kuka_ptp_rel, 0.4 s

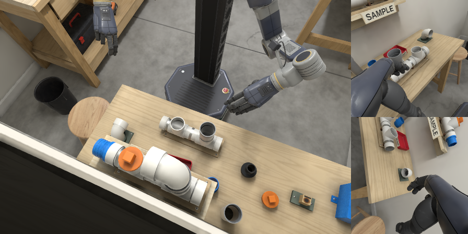R joints 65 58 -67 128 58 -88 -11, 421 -194 234, 26 -22 -94, 64 77 0, 76, tips 15 1 124, 24 92 126, 6 92 125, -10 41 66, -21 39 60. L joints 92 33 -49 105 78 -105 -20, 355 331 173, -10 -44 -89, -94 34 -6, 96, tips 15 12 123, 21 -106 124, 4 -106 125, -13 -107 122, -28 -104 102. Torso joints 601. Base. Camera 793 374 884, -32 -26 -91, -51 86 -6

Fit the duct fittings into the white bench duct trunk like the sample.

L: PTP_REL {A1 3.84, A2 2.01, A3 -4.02, A4 -0.24, A5 -0.38, A6 0.17, A7 -0.61}
